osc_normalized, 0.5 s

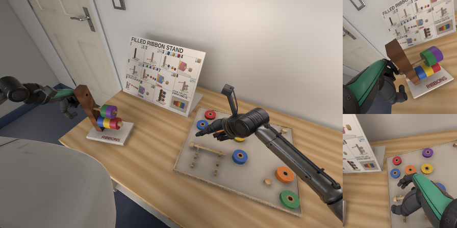R 565 -176 107, 1 74 -67, 73 -46 -50, 57, tips 15 10 125, 24 83 125, 6 83 125, -10 40 66, -22 39 60. L 560 318 137, 0 -18 -98, -100 5 0, 19, tips 17 -23 106, 17 -71 107, 7 -44 74, -10 -40 66, -21 -39 59. Base. Camera 178 -152 601, 67 17 -72, 20 -98 -4

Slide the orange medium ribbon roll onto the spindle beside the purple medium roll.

[-0.043, -0.699, -0.134, -0.535, -0.008, 0.028, -0.21, 0.000, 0.000, 0.000, 0.000, 0.000, 0.000, 0.000, 0.000, 0.000, 0.000, 0.000, 0.000, 0.000, 0.000, 0.000, 0.000, 0.000, 0.000, 0.000, 0.000, 0.000, 0.61, 0.000, 0.000, 0.000, 0.000, 0.002, 0.006, 0.000, 0.000, 0.000, 0.000, 0.000, 0.000, 0.000, 0.000, 0.000, 0.000, 0.000, 0.000]
